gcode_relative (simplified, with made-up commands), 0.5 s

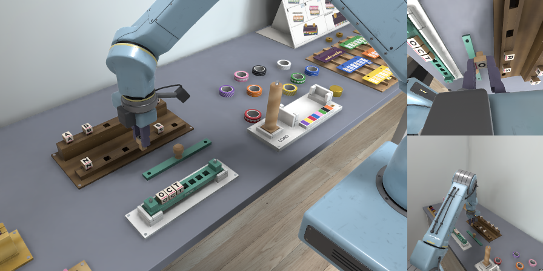R 506 334 90, 0 0 -100, 100 0 0, 19. Camera -8 635 575, 57 -52 -63, -67 -74 1

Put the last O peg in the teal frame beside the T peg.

G91 G1 X-105.0 Y-13.0 Z-5.6 A0.0 B0.0 C0.0 S0.0
